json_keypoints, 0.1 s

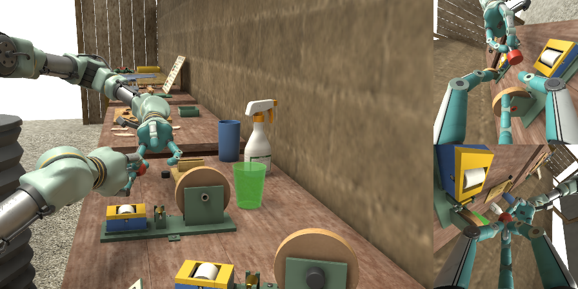R 399 200 154, 0 97 -23, -19 23 96, 6, tips 0 -12 146, 9 5 146, -9 5 146. L 418 296 161, 41 -87 -28, -80 -19 -57, 50, tips 0 33 147, 29 -17 147, -29 -16 147. Base. Camera 826 -623 420, -27 94 -23, 96 28 0
{"right": {"points": [399.0, 82.8, 181.8, 401.0, 196.7, 141.7, 396.0, 202.5, 166.5], "thumb": [0.0, -11.9, 145.8], "index": [9.0, 5.4, 146.0], "middle": [-9.0, 5.5, 146.0]}, "left": {"points": [368.4, 400.2, 194.2, 389.6, 289.3, 140.6, 445.5, 302.7, 180.8], "thumb": [0.0, 33.0, 146.6], "index": [29.1, -16.6, 146.9], "middle": [-28.6, -16.2, 147.0]}, "base": [0.0, 0.0, 0.000]}

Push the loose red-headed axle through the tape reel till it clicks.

{"right": {"points": [396.0, 86.4, 183.2, 399.8, 199.4, 137.9, 391.9, 208.1, 178.5], "thumb": [0.0, 11.6, 131.1], "index": [-19.6, -11.6, 122.3], "middle": [19.9, -11.6, 122.1]}, "left": {"points": [352.4, 393.6, 158.0, 376.0, 274.4, 128.6, 432.7, 297.9, 163.0], "thumb": [0.0, 33.0, 146.5], "index": [29.2, -16.5, 146.8], "middle": [-28.6, -16.3, 147.0]}, "base": [0.0, 0.1, 0.001]}
